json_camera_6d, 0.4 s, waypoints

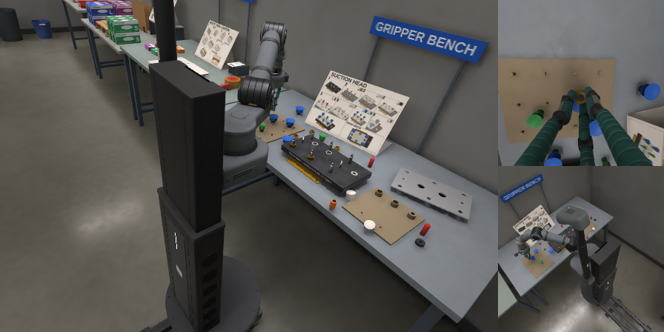R 115 -311 1549, -4 69 72, 19 -70 68, 24. Base. Camera 748, 8 -80 -59
{"arm": {"position": [0.115, -0.311, 1.549], "rotation": [-0.981, -0.165, 0.099, 0.188, -0.704, 0.685], "gripper": 0.024}, "base": [0.000, 0.000, 0.000]}

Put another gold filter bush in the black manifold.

{"arm": {"position": [0.175, -0.239, 1.434], "rotation": [-0.981, -0.165, 0.100, 0.187, -0.698, 0.691], "gripper": 0.018}, "base": [0.000, 0.000, 0.000]}
